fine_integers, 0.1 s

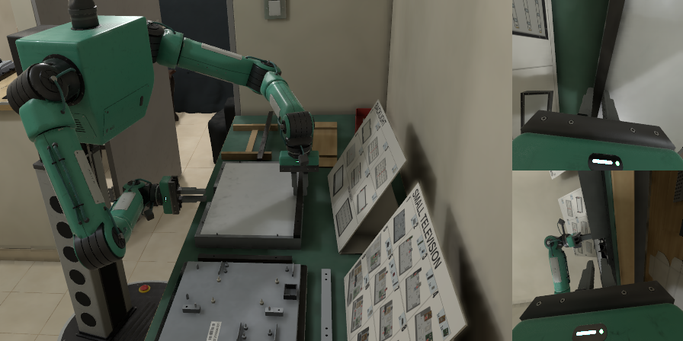R 334 24 34, 97 26 0, 0 0 -100, 14. L 622 96 52, 1 0 -100, -97 -24 -1, 17. Base. Camera 1009 -1196 814, -33 83 -46, 94 35 -5
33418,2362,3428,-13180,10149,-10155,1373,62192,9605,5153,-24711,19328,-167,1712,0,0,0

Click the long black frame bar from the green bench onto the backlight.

33609,2371,3399,-13190,10164,-10145,1373,62221,9566,5314,-24714,19330,-144,0,8,3,-2
